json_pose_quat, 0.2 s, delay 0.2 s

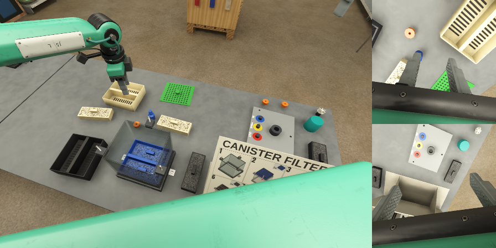R 458 -471 464, 0 0 -100, 0 -100 0, 110. L 642 114 168, -1 1 -100, 100 -4 -1, 42. Base. Camera 125 -15 632, 55 -11 -83, -19 -98 0
{"right": {"position": [0.458, -0.471, 0.464], "rotation": [0.001, -1.000, 0.000, 0.001], "gripper": 0.110}, "left": {"position": [0.642, 0.114, 0.168], "rotation": [0.007, -0.720, -0.694, 0.002], "gripper": 0.042}, "base": [0.000, 0.000, 0.000]}

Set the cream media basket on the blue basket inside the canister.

{"left": {"position": [0.726, 0.132, 0.116], "rotation": [0.003, -0.846, -0.533, 0.002]}}
